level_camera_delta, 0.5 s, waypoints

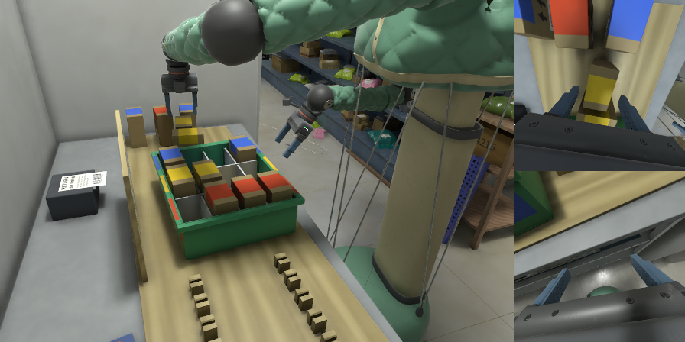R 100 560 1145, -56 82 -10, -17 0 98, 110. L -238 436 1139, 0 100 0, 98 0 20, 72. Base. Camera 597, 1 50 87, 100 -2 0

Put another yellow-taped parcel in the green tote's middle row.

L500543498500500500500 B500500500
